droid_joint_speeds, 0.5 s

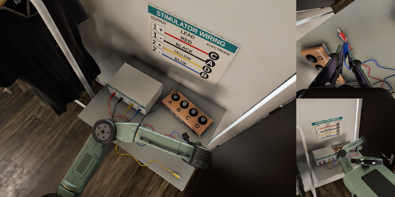R joints 0 112 91 85 -94 -95 42, 698 -367 82, 31 10 -95, -77 60 -19, 11. Torso joints 592. Base. Camera 441 -267 1020, 39 19 -90, 44 -90 0

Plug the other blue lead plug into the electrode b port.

[-0.27, 0.00, -0.09, 0.42, 0.60, 0.00, 0.30, 1.00, -0.001, 0.000, 0.000, 0.000]
